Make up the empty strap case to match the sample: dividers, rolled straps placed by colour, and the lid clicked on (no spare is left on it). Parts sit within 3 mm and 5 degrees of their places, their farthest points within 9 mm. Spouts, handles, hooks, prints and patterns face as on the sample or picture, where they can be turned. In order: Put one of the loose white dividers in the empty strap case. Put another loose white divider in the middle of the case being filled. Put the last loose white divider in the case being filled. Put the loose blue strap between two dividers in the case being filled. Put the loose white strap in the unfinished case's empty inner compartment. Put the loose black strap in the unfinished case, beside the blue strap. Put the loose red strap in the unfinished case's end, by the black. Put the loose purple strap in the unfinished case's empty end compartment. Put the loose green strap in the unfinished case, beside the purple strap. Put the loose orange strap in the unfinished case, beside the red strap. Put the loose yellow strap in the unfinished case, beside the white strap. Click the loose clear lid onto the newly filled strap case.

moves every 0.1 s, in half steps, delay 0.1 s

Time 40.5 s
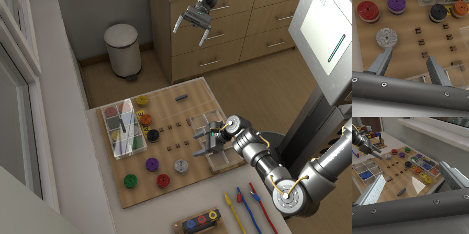C556 R514708490460527413410470532110e584650580 L516759386433574500500500600070e586699318

L428524426502472501500
L452528451502482501500
L477526474499492502500
L494516492
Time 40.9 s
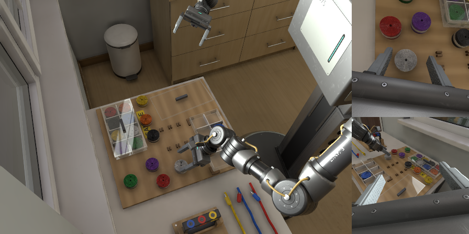C556 R514708490460527413410470532110e584650580 L506764375433574491486500599070e586699319

hold
hold
L500506500
L500514500
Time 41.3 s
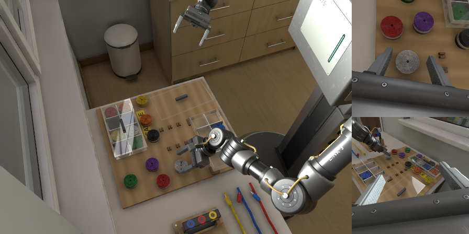C556 R514708490460527413410470532110e584650580 L506765374433573491486500599070e585699320

L501518498
L501518498
L501518498
L502518501
